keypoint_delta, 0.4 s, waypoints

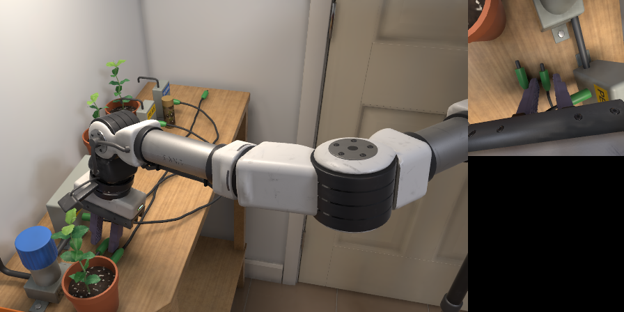R -230 607 553, -23 97 -7, -92 -19 35, 25. Camera 626, 0 60 80, 100 0 0

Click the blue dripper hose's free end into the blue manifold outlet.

R499504500476495509521504492
